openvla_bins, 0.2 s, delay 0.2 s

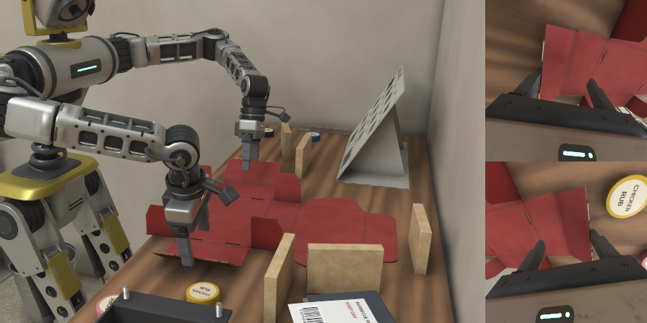R -87 150 927, 7 83 55, -24 55 -80, 85. L 21 10 1322, -6 99 10, -24 8 -97, 85. Base. Camera 515, 0 -94 -34

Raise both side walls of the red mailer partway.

130 129 132 123 127 128 98 127 130 125 133 130 127 97 128 128 128
